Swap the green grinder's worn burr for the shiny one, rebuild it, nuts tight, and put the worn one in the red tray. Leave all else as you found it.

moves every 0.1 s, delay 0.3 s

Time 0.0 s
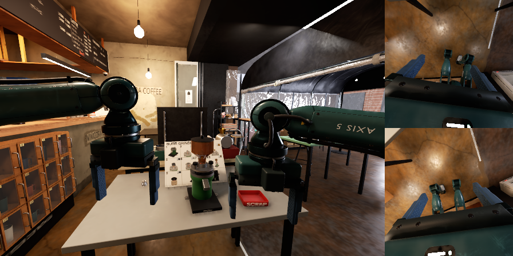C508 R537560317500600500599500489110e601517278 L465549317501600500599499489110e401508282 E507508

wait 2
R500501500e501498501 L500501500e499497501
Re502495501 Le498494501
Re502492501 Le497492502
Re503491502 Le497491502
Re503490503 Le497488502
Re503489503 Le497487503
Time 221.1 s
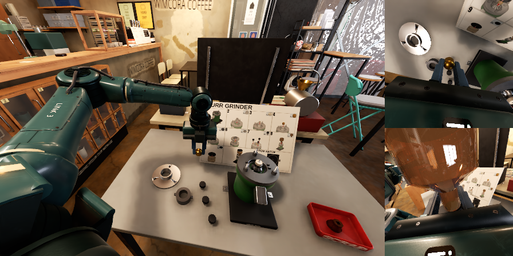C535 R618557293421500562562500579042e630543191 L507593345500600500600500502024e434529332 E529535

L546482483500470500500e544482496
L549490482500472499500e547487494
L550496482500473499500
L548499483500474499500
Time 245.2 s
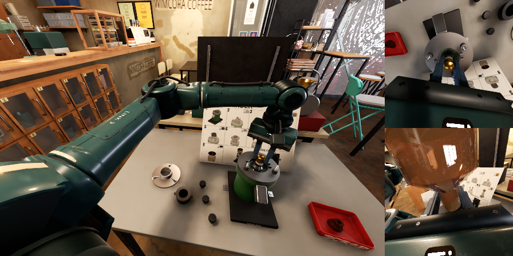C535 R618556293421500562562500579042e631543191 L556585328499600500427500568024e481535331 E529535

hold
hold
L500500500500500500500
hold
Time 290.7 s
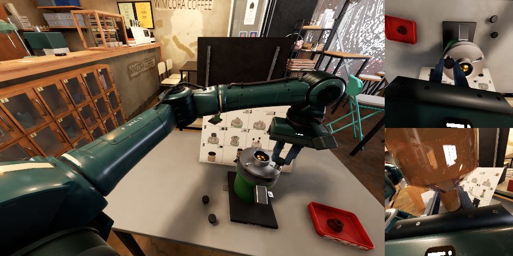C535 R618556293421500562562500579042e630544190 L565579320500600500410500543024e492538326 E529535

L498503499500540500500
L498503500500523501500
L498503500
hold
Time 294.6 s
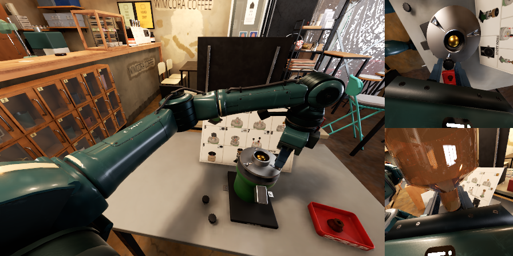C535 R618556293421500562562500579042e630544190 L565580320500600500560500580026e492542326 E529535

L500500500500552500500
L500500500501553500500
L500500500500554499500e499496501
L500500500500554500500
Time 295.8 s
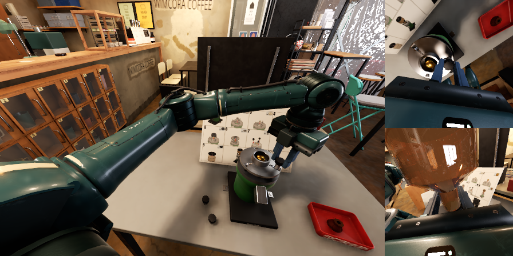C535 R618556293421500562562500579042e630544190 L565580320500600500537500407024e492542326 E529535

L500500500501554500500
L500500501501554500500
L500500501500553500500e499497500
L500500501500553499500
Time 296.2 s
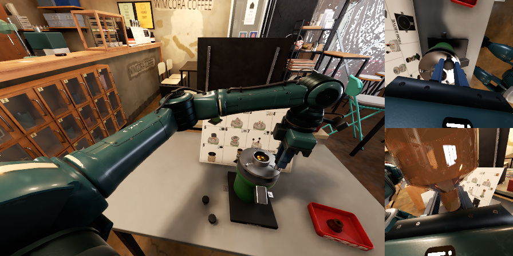C535 R618557293421500562562500579042e630544190 L565580320500600500458500409024e492541326 E529535

L500500501501554499500
L500501501501554499500
L500501501501553499500
L500501501501553499500e498497501
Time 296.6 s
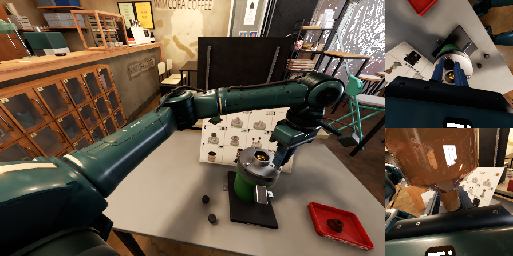C535 R618556293421500562562500579042e630544190 L565580320500600499405499468024e492541326 E529535

L500501501500554499500
L500501501500554499500
L500501501500553499500
L500501501500549499500
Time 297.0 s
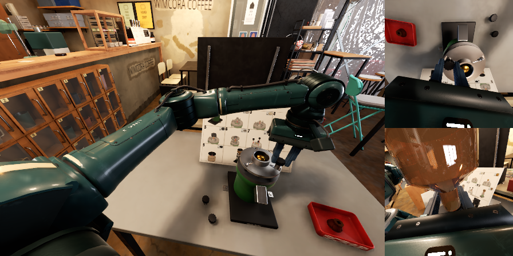C535 R618556293421500562562500579042e630544190 L565580320499600500412499547024e492540326 E529535

L500501501500531499500
L500501501500511500500
hold
hold
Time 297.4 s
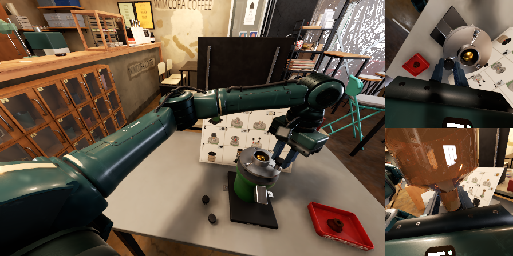C535 R618556293421500562562500579042e630544191 L565580320500600500467500595024e492541326 E529535

L500501501500476500510e500499500
L500501501500453500509
L500500500500446500500
L500499499500446500500e500498500
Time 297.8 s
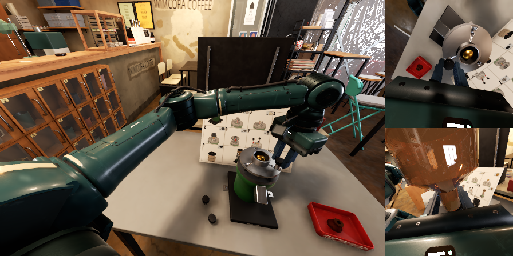C535 R618556293421500562562500579042e631544191 L565580320500600500467500595024e492541326 E529535

L500500499500445500500
L500500500500445500500
L500500500499446500500e500501500
L500499500500446500500
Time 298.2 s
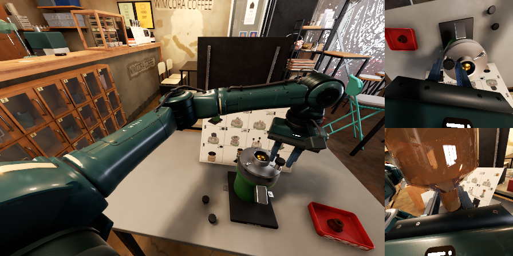C535 R618556293421500562562500579042e630545190 L565580320500600500409499541033e492541326 E529535

L500499500500445500500
L500500499500445500500e500499500
L500501500500446500500
L500500500500446500500
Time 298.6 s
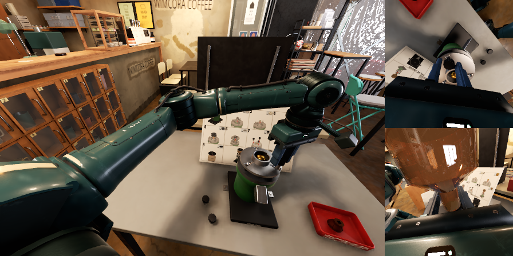C535 R618556293421500562562500579042e630544190 L565580320500600500408500460033e492541326 E529535

L500500500499445500500e500500500
L500500500499445500500
L500499500500445500500
L500499500500446500500e500499500
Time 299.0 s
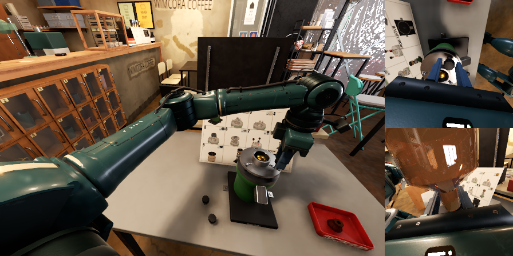C535 R618556293421500562562500579042e630544190 L565580320500600500468500405033e492541326 E529535

L500500500500446500500
L500500500500445500500
L500500499499445500500e500501500
L500500500499446500500
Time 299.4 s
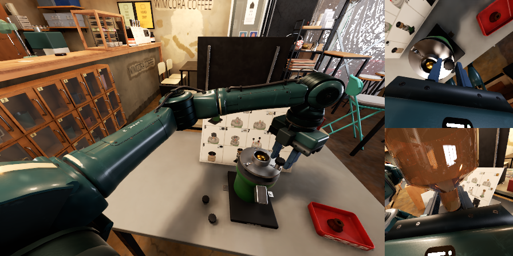C535 R618556293421500562562500579042e630544190 L565580320500600500549500413033e492541326 E529535

L499500501500446500500
L499501500500445500500e498499501
L500500499500445500500
L500500500499446500500
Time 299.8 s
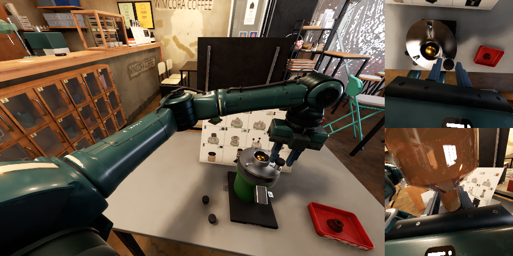C535 R618556293421500562562500579042e630544190 L565580320500600500597500477033e492542326 E529535

L500501500499446500500
L500500500500450500482
Re501500500 Le500497500
L500499500500503500500
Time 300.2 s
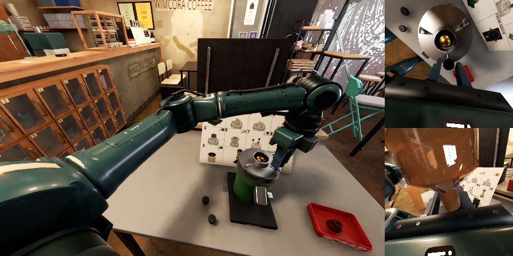C535 R618558293421500562562500579042e630545191 L565581320500600500582500557033e492543326 E529535

L500499501500529500500
L500499500500546500500
L500500500500552500500
L500500500501553499500
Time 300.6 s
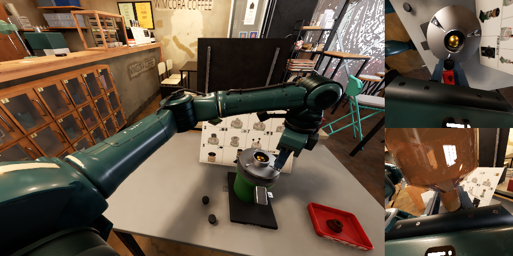C535 R618557293421500562562500579042e630544191 L565581320500600500568500574024e492543326 E529535

L500500500500554499500
L500500500500554500500e499496500
L500500500500553500500
L500500500500553499500
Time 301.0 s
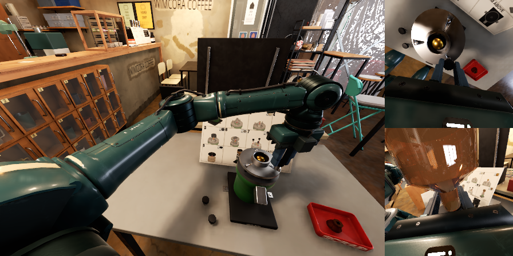C535 R618557293421500562562500579042e630544191 L565581320500600500600500504024e492543326 E529535

L500500500500554499500
L500500500500554500500
L500500500500554500500
L500500500500554499500e498497501
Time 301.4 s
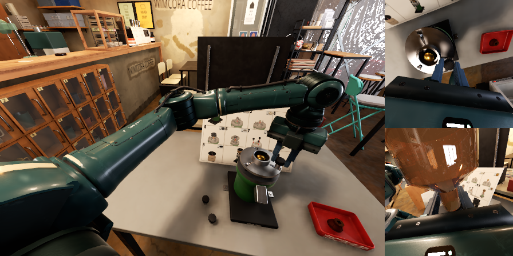C535 R618556293421500562562500579042e630544190 L565580320500600500571500430024e492541326 E529535

L500500500500553499500
L500500500500553500500
L500500500501554500500
L500500501501554500500
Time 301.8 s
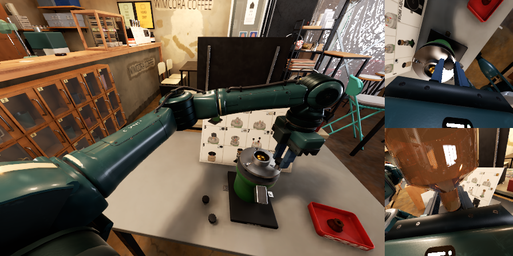C535 R618556293421500562562500579042e630544190 L565580320500600500498500400024e492541326 E529535

L500500501501553500500
L500500501501553499500e498497501
L500500501501554499500
L500500501501554499500
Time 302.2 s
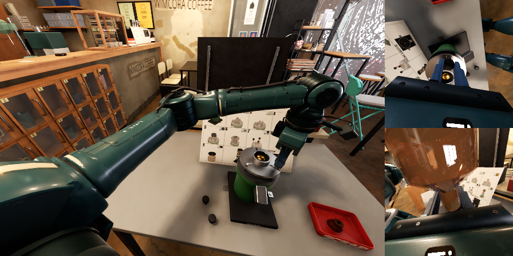C535 R618556293421500562562500579042e630544190 L565580320500600499425499433024e492541326 E529535

L500500501500553499500
L500500501500553499500
L500500501501554499500
L500500501500554499500e497498501
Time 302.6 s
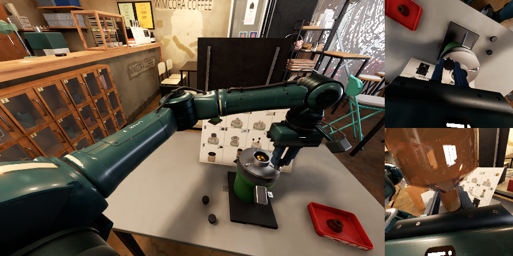C535 R618557293421500562562500579042e630544191 L565581320499600500400499509024e492541326 E529535

L500500501500553499500
L500500501500549499500
L500500501500531499500
hold
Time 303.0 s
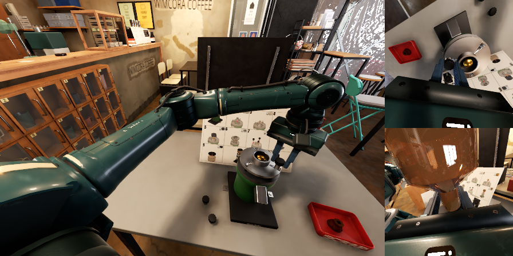C535 R618556293421500562562500579042e630544191 L565580320499600500438499579024e492540326 E529535

hold
L500500501500500500500
hold
hold
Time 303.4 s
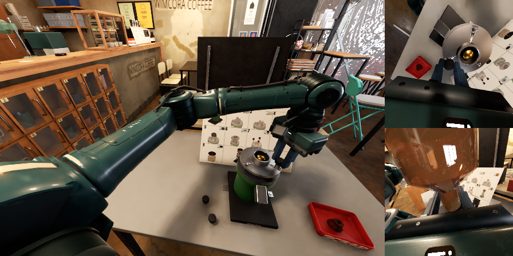C535 R618556293421500562562500579042e630544190 L565580320500600500471500596024e492541326 E529535

L500500501500476500510
L500500501500453500509e500498500
L500500501500445500500
L500500501500444500500
L500500501500444500500e500500500
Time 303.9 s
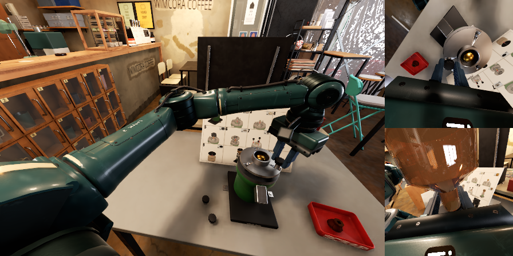C535 R618556293421500562562500579042e630544190 L565580320500600500450499587024e492541326 E529535

L500500500499445500500
L500500499500445500500
L500500499500445500500e500499500
L500500499500446500500
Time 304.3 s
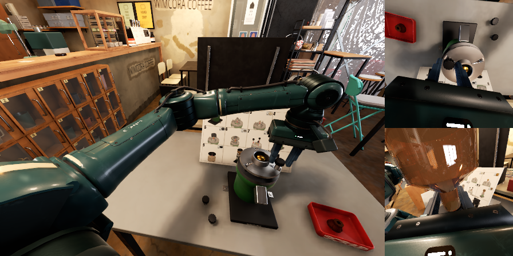C535 R618557293421500562562500579042e630544190 L565581320499600500402499521033e492541326 E529535

L500499500500446500500
L500500500500445500500
L500500500500445500500e500499500
L500500500499446500500
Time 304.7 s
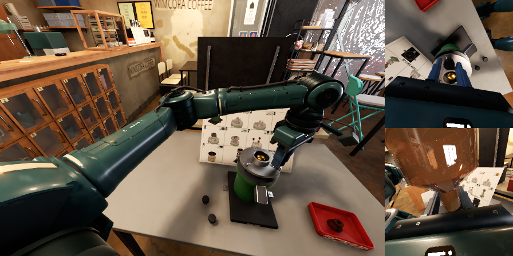C535 R618556293421500562562500579042e630544190 L565580320500600500419500442033e492541326 E529535

L500500500499446500500
L500500500500445500500e500500500
L500500500500445500500
L499500500500446500500
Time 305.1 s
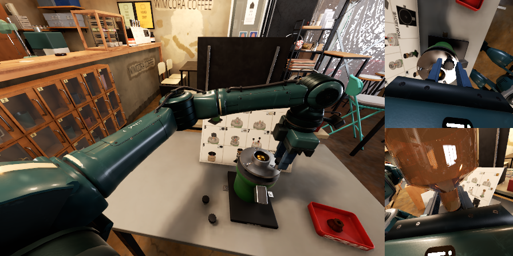C535 R618556293421500562562500579042e630544190 L565580320500600500488500401033e492541326 E529535

L499500500500446500500e500500500
L500500500499445500500
L500499500499445500500
L500499500500446500500e501497500
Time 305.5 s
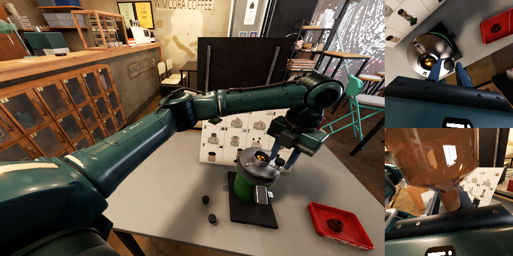C535 R618556293421500562562500579042e630544190 L565580320500600500566500424033e492542326 E529535

L500500500500446500500
L500501500500445500500
L500501500500445500500
L500500499500446500500e499500500
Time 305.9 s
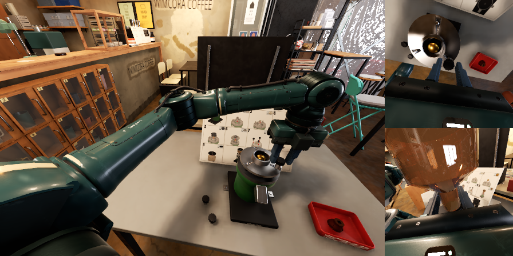C535 R618556293421500562562500579042e630544190 L565580320500600500600500498033e492542326 E529535

L500499499500451500482
hold
L500500500500503500500
L500501501500528499500
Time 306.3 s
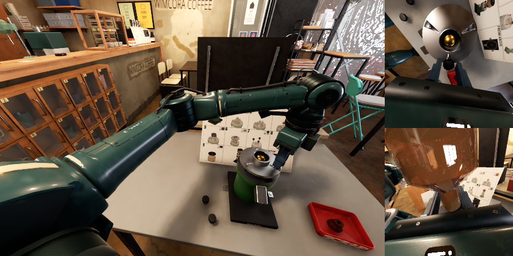C535 R618556293421500562562500579042e630544190 L565580320500600501570500572033e492542326 E529535

L500501501500545500500
L500501501500552500500e500498500
L500501501500554500500
L500501501500554500500
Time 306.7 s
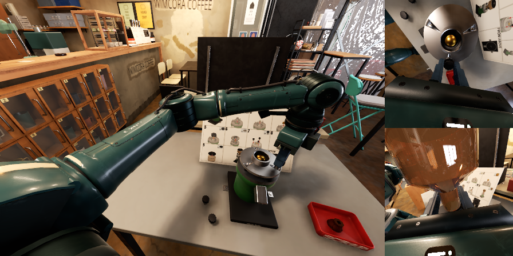C535 R618556293421500562562500579042e630544191 L565580320500600500580500561024e492542326 E529535

L500501501500554500500
L500501501500553499500e499498501
L500501501501553499500
L500501500501554499500
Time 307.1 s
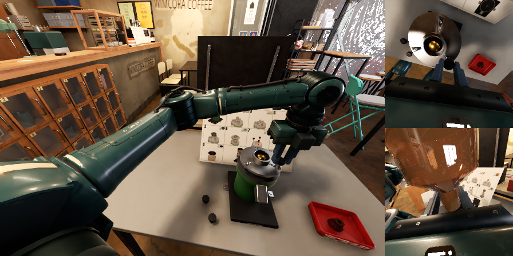C535 R618555293421500562562500579042e630544190 L565579320500600500599500483024e492541326 E529535

L500501500500554500500
L500501500500553500500
L500501500500553500500e500497500
L500501500500554500500
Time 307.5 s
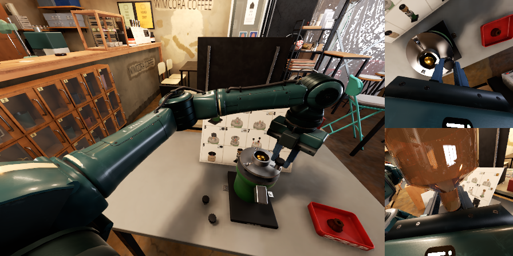C535 R618556293421500562562500579042e630544190 L565580320500600500555500417024e492541326 E529535

L500501500500554500500
L500501500500554500500
L500501500501554500500
L500501500501553500500
